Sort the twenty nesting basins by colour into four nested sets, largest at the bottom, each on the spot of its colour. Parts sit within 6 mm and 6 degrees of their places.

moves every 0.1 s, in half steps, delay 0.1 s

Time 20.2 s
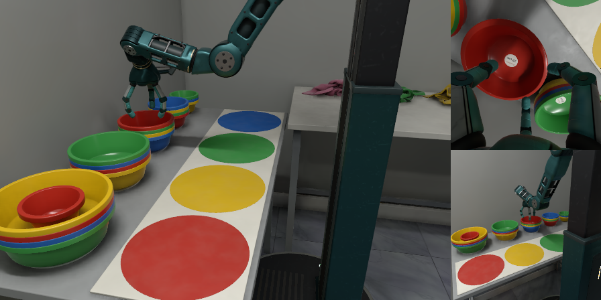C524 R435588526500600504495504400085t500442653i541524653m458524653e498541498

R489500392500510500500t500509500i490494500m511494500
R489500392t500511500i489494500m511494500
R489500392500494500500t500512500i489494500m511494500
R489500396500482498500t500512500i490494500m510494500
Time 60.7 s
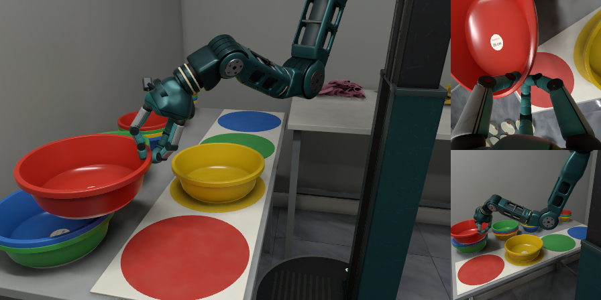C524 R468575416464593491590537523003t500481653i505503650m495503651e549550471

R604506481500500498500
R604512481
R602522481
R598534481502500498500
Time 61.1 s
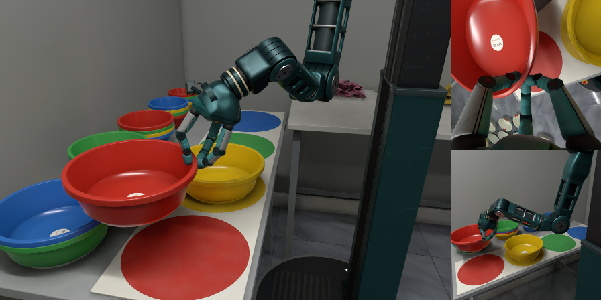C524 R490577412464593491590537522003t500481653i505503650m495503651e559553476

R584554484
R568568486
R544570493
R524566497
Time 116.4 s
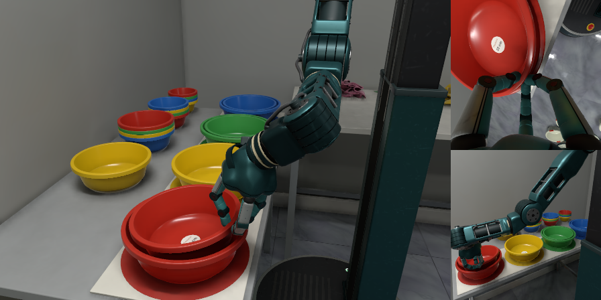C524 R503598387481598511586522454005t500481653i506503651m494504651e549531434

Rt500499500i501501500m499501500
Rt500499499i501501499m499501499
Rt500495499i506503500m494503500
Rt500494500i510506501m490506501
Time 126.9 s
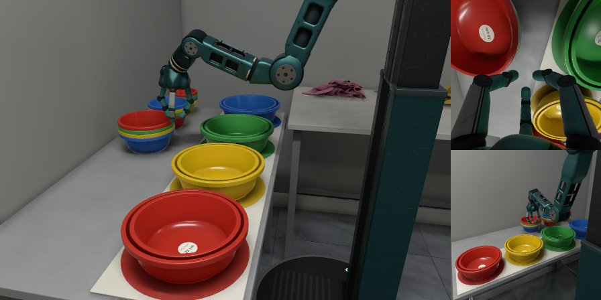C524 R455589526492600505585509448030t500476652i520511652m480512652e536548499

R479508523500502500500
R490504510
hold
hold
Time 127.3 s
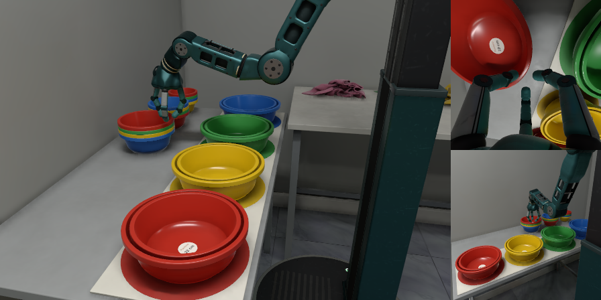C524 R451591530492600504584509447030t500476652i520511652m480512652e533547500

R500504498
R500516498
R502528500t500503500i499499500m502499500
R500530500t500505500i497498500m504498500
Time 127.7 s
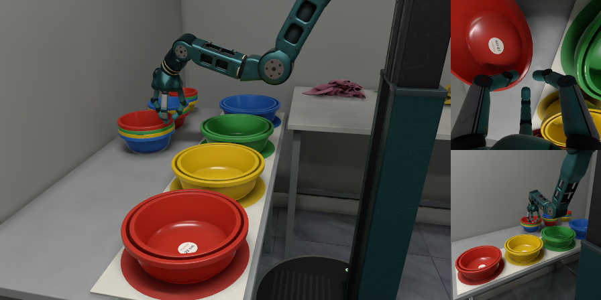C524 R451594530492600505584509447029t500477652i520511652m480511652e533547500

R500528500t500505500
R500518500t500505500i497498500m504498500
R502510500t500501500i497498500m504498500
Rt500499500i497498500m504498500
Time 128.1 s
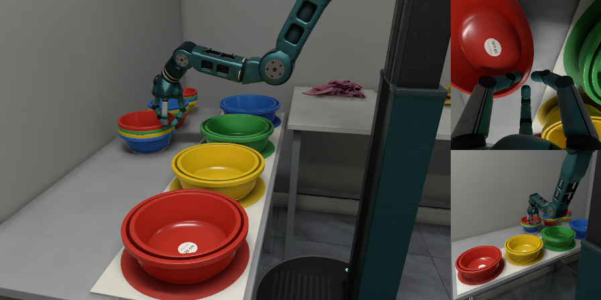C524 R451598530492600505584509447019t500482653i516509652m485509652e534547500

Ri496498500m504498500
R500500500i496498500m504498500
Ri496498500m504498500
Ri496498500m504498500
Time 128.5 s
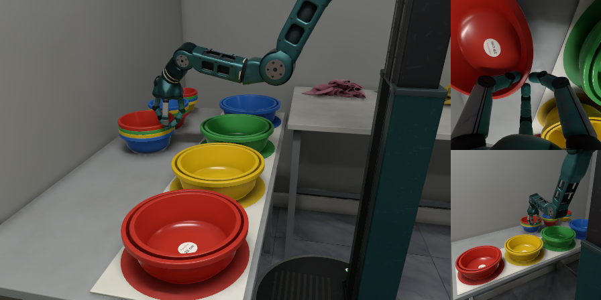C524 R451599530492600505584509447015t500480653i512507652m489507652e534547500

Ri496498500m504497500
Ri496498500m502499500
Rt500502499i499500499
Rt500507497i494497496m507496495
Rt500512495i489493493m513492492
Rt500514493i485491490m516491489
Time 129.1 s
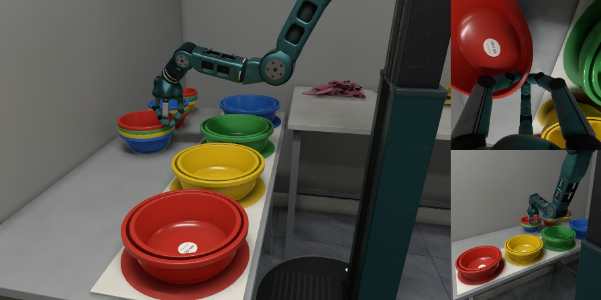C524 R451599530492600505584509447006t500482652i507504651m494504651e534547500

Ri487492492m514491491
R500496500
R502486500506500508500t500513494m513492491
R502474498513500518500m513492491
R502464498515500524500
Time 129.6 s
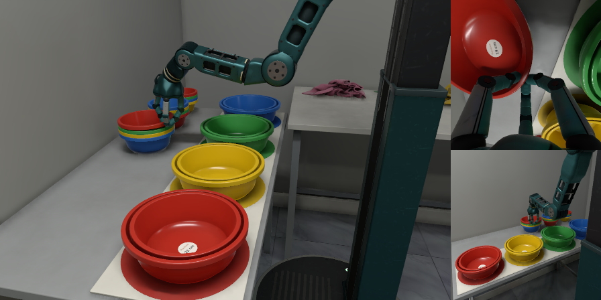C524 R451596530486599509583517447005t500481652i507504651m494504651e538549498

R502460498515500524500
R504458498515500522500t500514493i489492492m512492492
R502458498513500520500i489492492m512492492
R500458500506500512500i489492493m511492492
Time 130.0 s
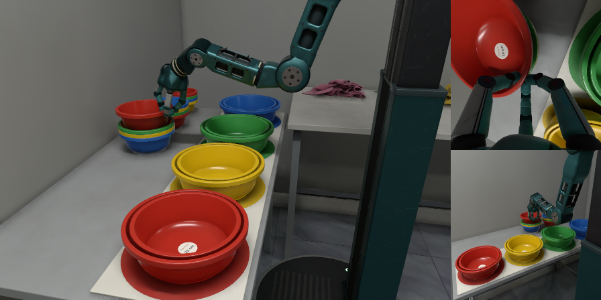C524 R451587530472594518579534450005t500481652i506504651m494503651e544551496

R500458500i490492493m511492492
R500464502i490492493m511491492
R500476500t500515493i490492493m511491493
R500488500i490492493m511491493
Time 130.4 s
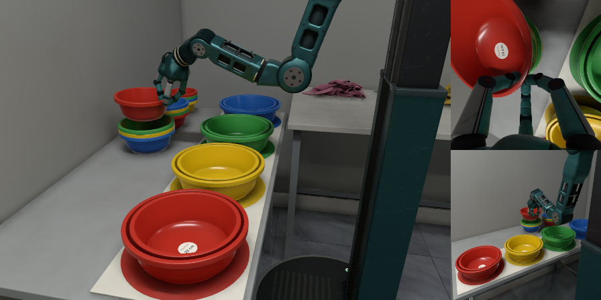C524 R451579530468593520578537450005t500481652i506504651m494503651e545551496

Ri490492493m511491493
Ri490492493m511491492
Ri490491493m511491492
R502498496i490491493m511490492
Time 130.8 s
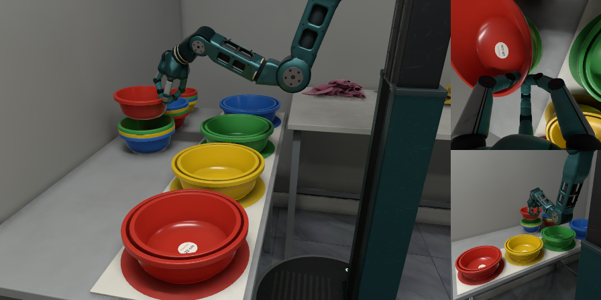C524 R451578530469593520578537450005t500481652i506504651m494503651e545551496

R507496476500502500500i491491493m510490492
R513496452500504500500i491491493m510490492
R520496425500504500500i491491494m510490493
R527496407500506498500i491491493m510490493
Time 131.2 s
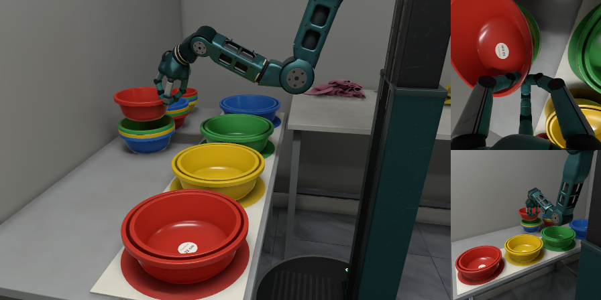C524 R454578520469593520577537448005t500481652i506504651m494503651e547552493

R529496399498508498500i491491493m510490493
R529498397498508498500i491491493m510490492
R529500397498508496500i491491494m510490493
R529500397498506496500t500515492i491491494m509490493
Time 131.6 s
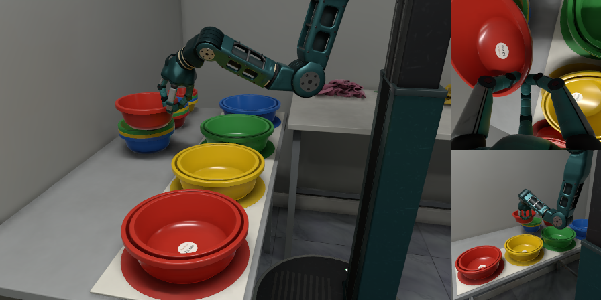C524 R460577498472594521575535444005t500481652i506504651m494503651e550553487

R527500397498506498500t500516492i492491494m509490493
R529500397498508498500i491490494m509490493
R529500397498508496500i492490494m509490493
R527500395496506496500i492490494m509490493
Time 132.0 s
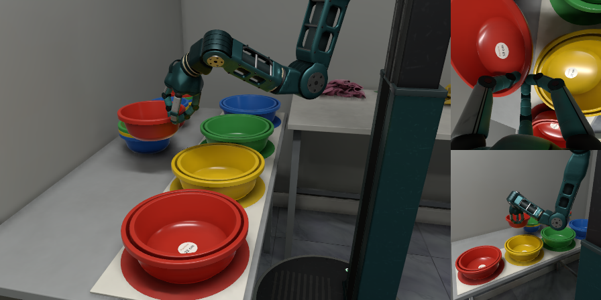C524 R467577475474594522572534439005t500481652i507504651m494503651e549552481

R527500397498506496500i492490493m509490493
R529500397498506496500i492490494m509490494
R529500397498506498500i492490494m509490494
R529500397498506498500i492490494m509489493
